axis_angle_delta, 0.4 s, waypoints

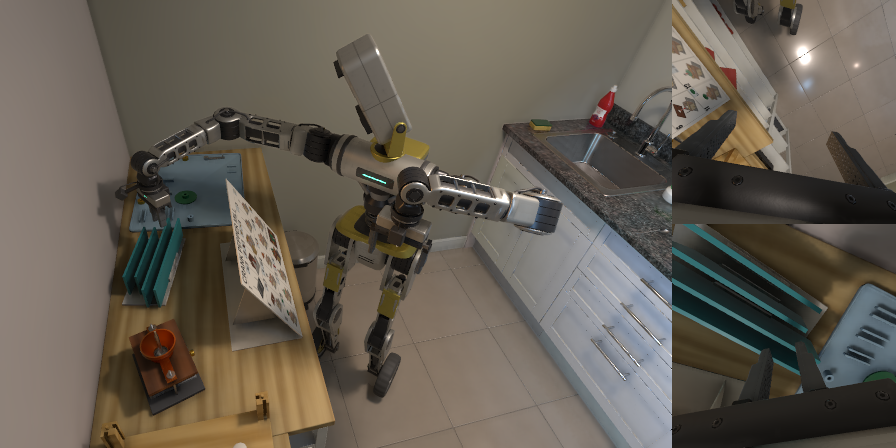R 419 -571 136, 0 0 -100, -22 -97 0, 29. L 365 172 343, 0 0 -100, 0 100 0, 110. Base. Camera 1075 336 1047, -69 -31 -66, -48 87 8

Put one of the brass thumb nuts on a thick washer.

right position: 0.0 0.0 0.0; rotation: -0.65 0.74 0.18 0.1
left position: 0.0 0.0 0.0; rotation: -0.51 -0.86 0.02 0.1
base: 0.0 0.0 -12.6
